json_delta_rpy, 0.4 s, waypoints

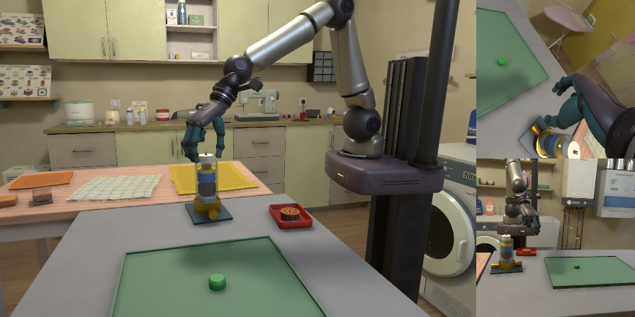R 555 194 1027, 0 0 -100, 83 56 0, 55, tips 15 12 124, 23 81 125, 7 81 126, -10 40 66, -21 39 60. Base. Camera 549 941 1187, -9 -97 -22, -100 10 0

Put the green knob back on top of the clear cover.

{"arm": {"position": {"x": -9.4, "y": 149.1, "z": -83.0}, "rotation": {"roll": 0.0, "pitch": 0.0, "yaw": 13.9}, "thumb": {"thumb_x": 0.0, "thumb_y": 0.1, "thumb_z": 0.0}, "index": {"index_x": 0.1, "index_y": 0.0, "index_z": 0.0}, "middle": {"middle_x": 0.0, "middle_y": -0.2, "middle_z": 0.0}, "ring": {"ring_x": -0.1, "ring_y": 0.7, "ring_z": -0.1}, "little": {"little_x": -0.1, "little_y": 0.0, "little_z": -0.3}}, "base": {"forward": -0.1, "left": -0.1, "turn_left": 0.0}}
